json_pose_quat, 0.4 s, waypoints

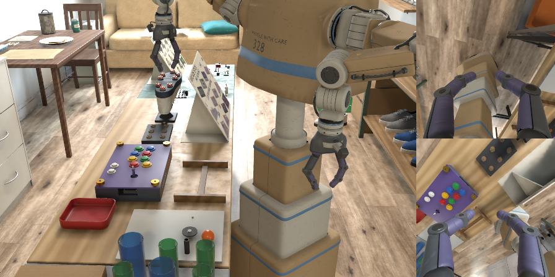R 301 -314 331, 0 0 -100, -99 -14 0, 38, tips 0 -27 146, 0 27 147. L 246 368 162, 0 0 -100, 93 -37 0, 32, tips 0 24 146, 0 -24 147. Base. Camera 1035 990 749, -51 -74 -43, -82 58 -2
{"right": {"position": [0.301, -0.314, 0.331], "rotation": [0.001, 0.755, -0.656, -0.001], "gripper": 0.038, "thumb": [0.000, -0.027, 0.146], "index": [0.000, 0.027, 0.147]}, "left": {"position": [0.246, 0.368, 0.162], "rotation": [0.000, -0.829, -0.559, -0.002], "gripper": 0.032, "thumb": [0.000, 0.024, 0.146], "index": [0.000, -0.024, 0.147]}, "base": [0.000, 0.000, 0.000]}

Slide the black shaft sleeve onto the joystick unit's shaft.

{"left": {"position": [0.246, 0.369, 0.162], "index": [0.000, -0.025, 0.146]}, "base": [0.020, 0.008, -0.196]}
